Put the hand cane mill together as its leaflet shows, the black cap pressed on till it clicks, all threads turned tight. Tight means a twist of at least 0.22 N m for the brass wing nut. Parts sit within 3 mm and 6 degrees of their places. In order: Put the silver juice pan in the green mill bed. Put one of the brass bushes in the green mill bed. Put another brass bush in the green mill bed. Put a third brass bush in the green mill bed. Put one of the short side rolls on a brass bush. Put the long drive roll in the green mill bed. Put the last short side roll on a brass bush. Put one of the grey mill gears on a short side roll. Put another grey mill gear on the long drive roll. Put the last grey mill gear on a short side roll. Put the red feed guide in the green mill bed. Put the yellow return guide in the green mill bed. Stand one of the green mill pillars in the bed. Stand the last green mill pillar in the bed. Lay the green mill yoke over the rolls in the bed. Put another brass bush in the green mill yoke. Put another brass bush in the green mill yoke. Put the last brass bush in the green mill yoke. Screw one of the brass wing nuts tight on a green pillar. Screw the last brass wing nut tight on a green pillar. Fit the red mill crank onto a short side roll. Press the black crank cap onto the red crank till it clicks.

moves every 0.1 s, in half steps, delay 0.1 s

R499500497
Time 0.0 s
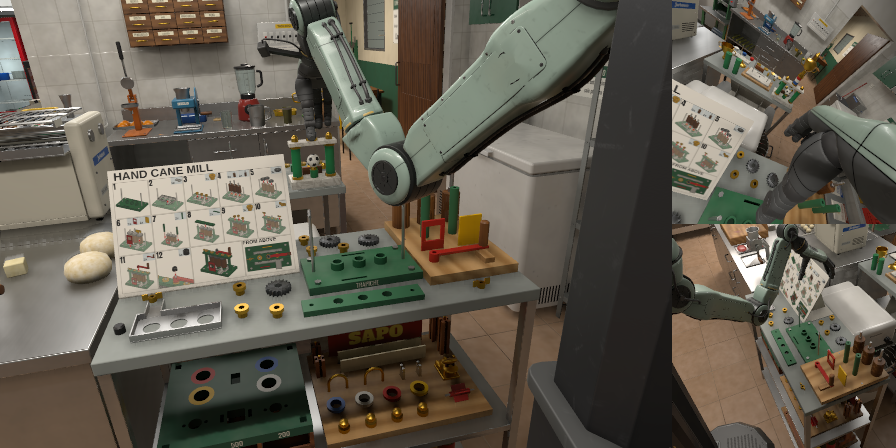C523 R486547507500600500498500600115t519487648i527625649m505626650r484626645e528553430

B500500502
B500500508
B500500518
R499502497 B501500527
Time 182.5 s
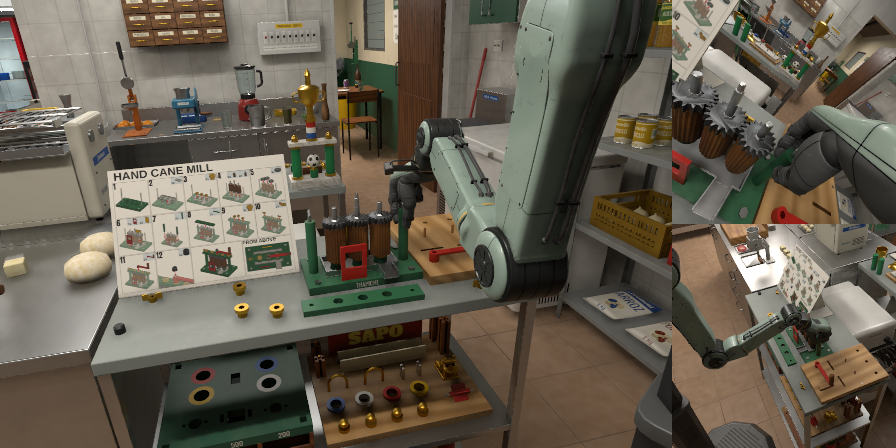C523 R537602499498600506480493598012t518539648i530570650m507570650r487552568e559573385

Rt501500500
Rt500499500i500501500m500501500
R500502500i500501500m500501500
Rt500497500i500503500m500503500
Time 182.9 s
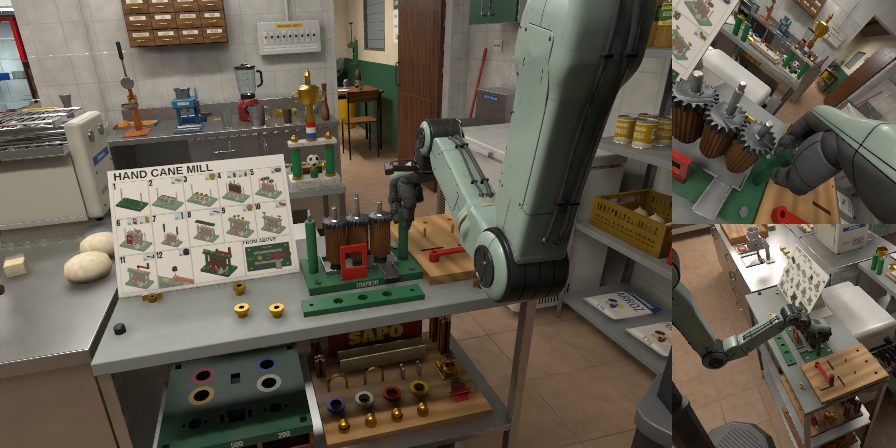C523 R537603499498600506480493598016t519537648i531573650m507572650r487552568e559573385

Rt500493500i500508500m500509500r500498503
Rt500490500i500512500m501513500r500497507
Rt501489500i500512500m501512500r500497508
Rt501489500i500511500m501511500r500498508
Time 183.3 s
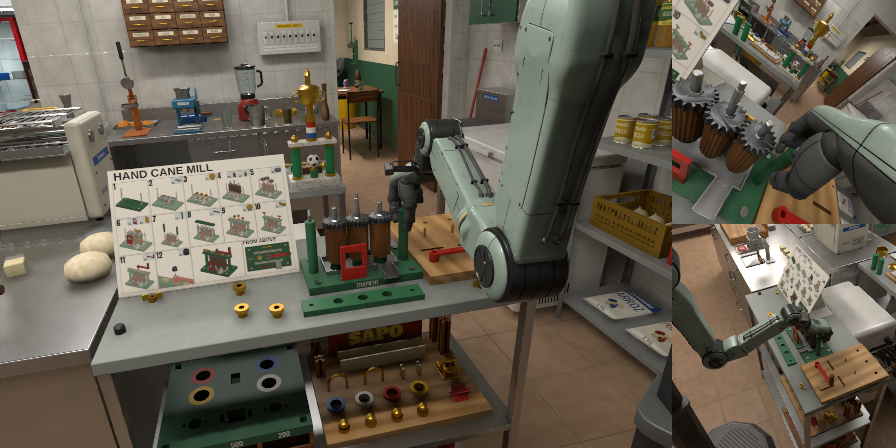C523 R537603499498600506480494598034t519529649i531582650m507583650r487550572e559573385

Rt501489500i500510500m500510500
Rt500489500i500510500m500510500r500500503
Rt500489500i500511500m500511500
Rt500488500i500511500m500511500r500500501
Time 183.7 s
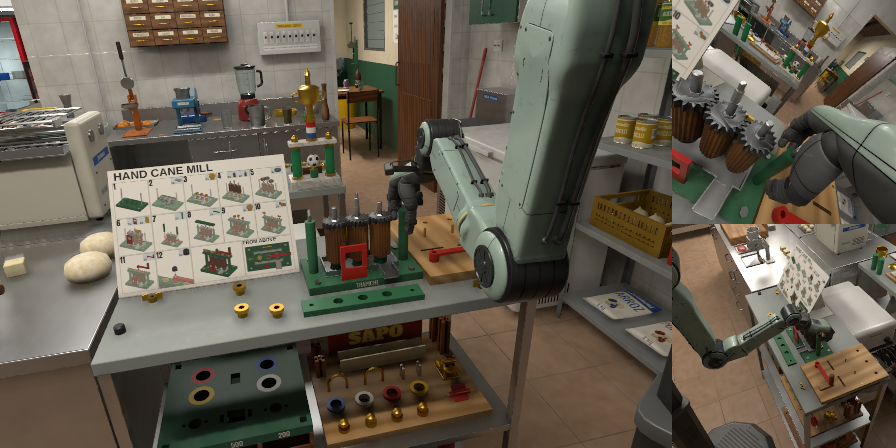C523 R537603499498600506480494598060t519516649i531595650m508595650r487548579e559573385

Rt500488500i500511500m500511500
Rt500488500i500511500m500511500
Rt500489500i500511500m500511500
Rt500489500i500511500m500511500
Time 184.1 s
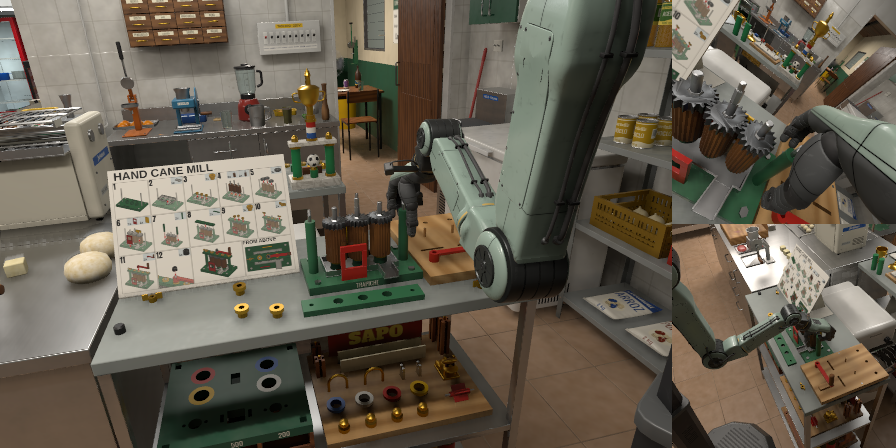C523 R537603499498600506480494598088t519502649i531609650m508609650r487548579e559573385

Rt500494500
hold
hold
R500498500
R500484500
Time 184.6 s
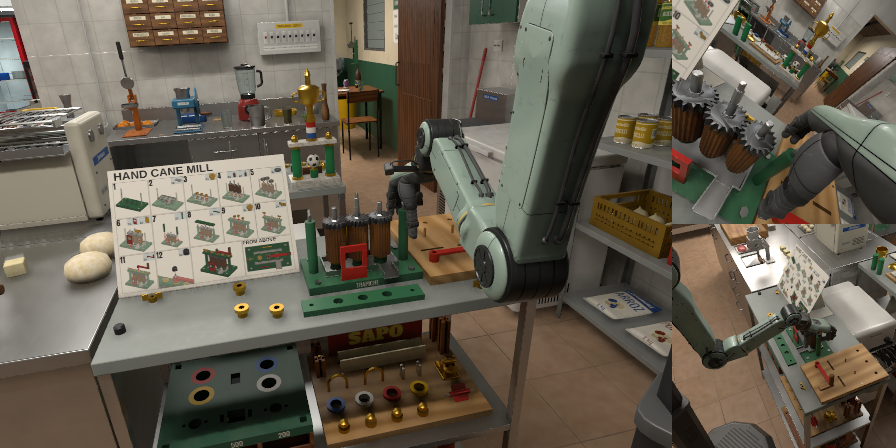C523 R537603499498600506480494598105t519494649i531618650m508618650r487548579e559573385

R500468500
R500448500
R498430499
R496414495
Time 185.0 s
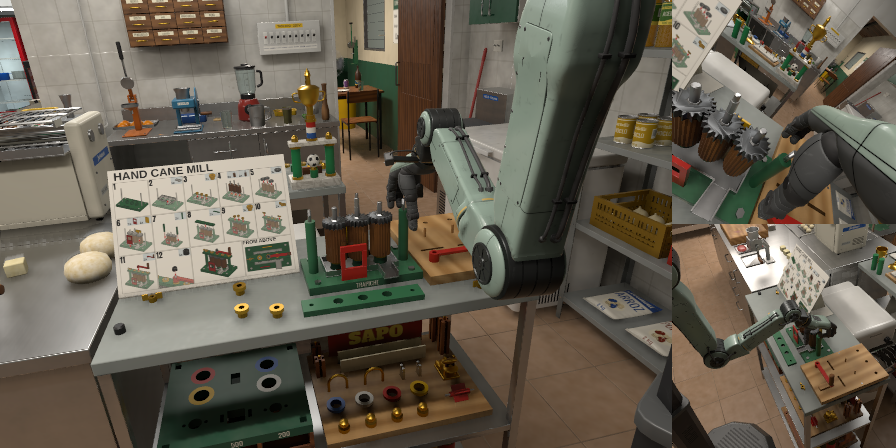C523 R537596499498600506480493598105t519494649i531618650m508618650r487548579e559572387

R492414486
R477448457497500498500
R459488428
R450512414497500498500
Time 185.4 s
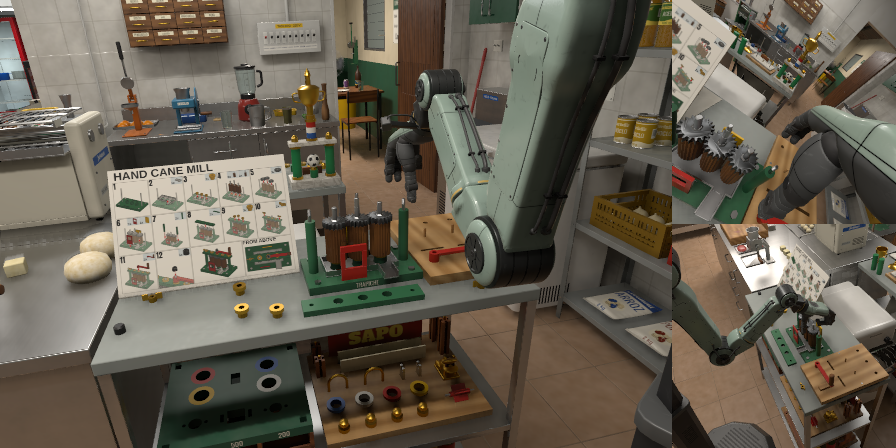C523 R534580495498600506480494598105t519494649i531618650m508618650r487548579e558572391

R450522411494500499500
R449526413
R451528417496500500500
R454528416496500500500
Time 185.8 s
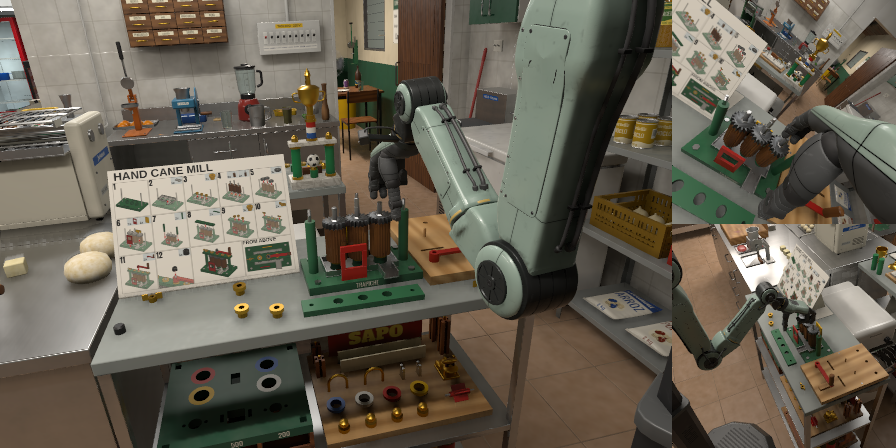C523 R523583475500600503481496598105t519494649i531618650m508618650r487548579e559574376

R453526418496500500500
R459530430496500500500
R469534445496500500500
R481532468
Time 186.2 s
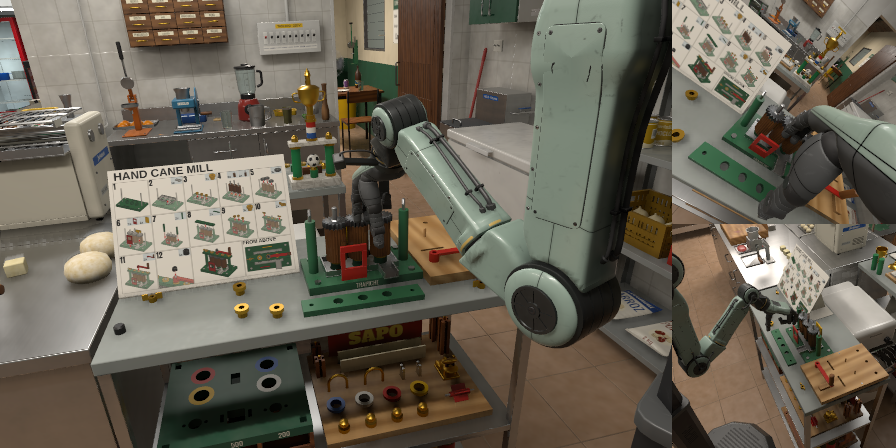C523 R513590457501600501481499598105t519494649i531618650m508618650r487548579e565574365

R494526487
R499516497
hold
hold
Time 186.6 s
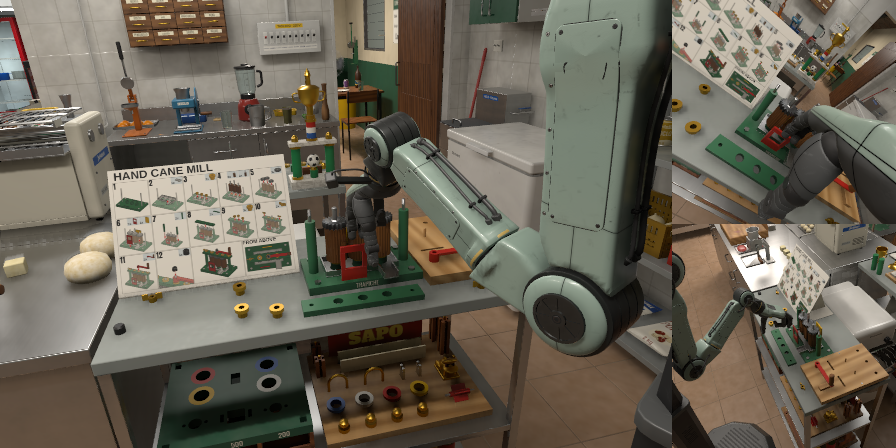C523 R511595453501600500481500598105t519494649i531618650m508618650r487548579e568573361

hold
R500504500
R500516500e500516500
R500530500e499534502
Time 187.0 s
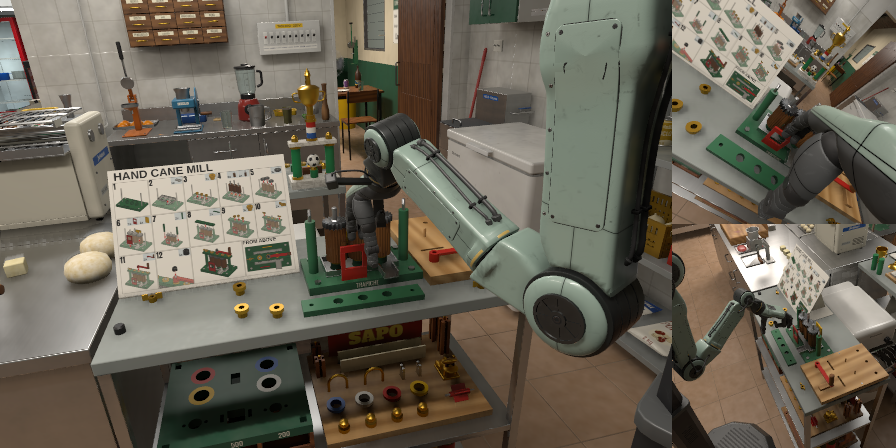C523 R511596453500600500481500598105t519494649i531618650m508618650r487548579e568573361

R500542500e500542500
R500552500e502540497
R500550500e502540497
R500542500e500540500
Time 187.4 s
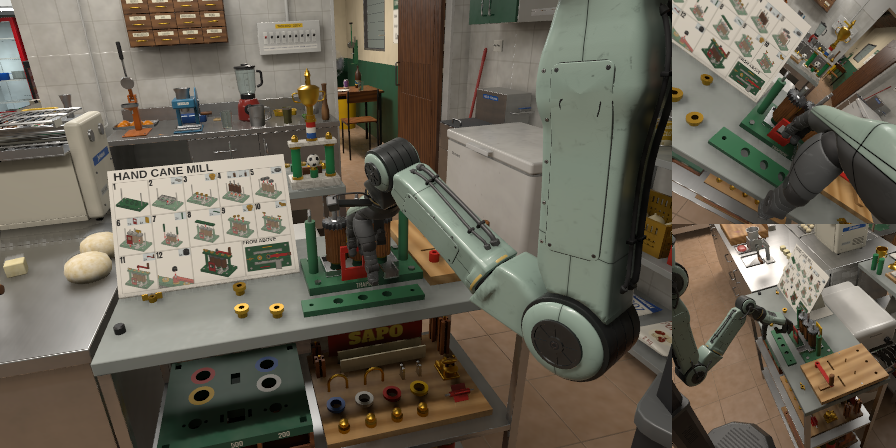C523 R511607453500600500481500598105t519494649i531618650m508618650r487548579e568581361

R500536500e499540502
R500538500e500540500
R500536500e499540502
R500526500e497540505
